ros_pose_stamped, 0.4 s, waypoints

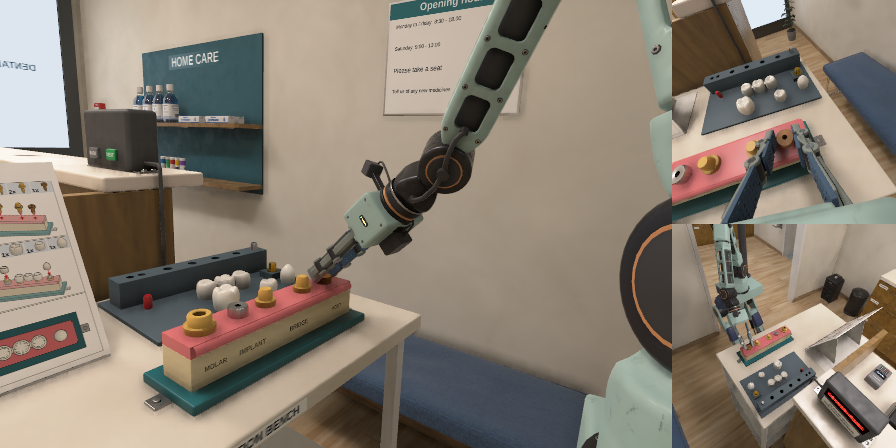R 480 -271 100, 71 -15 -69, -21 -98 0, 29. Camera 130 314 315, 49 -85 -20, -86 -50 4
pose: {position: {x: 0.4795, y: -0.2708, z: 0.1005}, orientation: {x: 0.913, y: -0.099, z: 0.394, w: 0.042}}
gripper: {position: 0.0286}

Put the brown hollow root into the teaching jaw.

pose: {position: {x: 0.4789, y: -0.2704, z: 0.0984}, orientation: {x: 0.915, y: -0.095, z: 0.390, w: 0.042}}
gripper: {position: 0.0418}
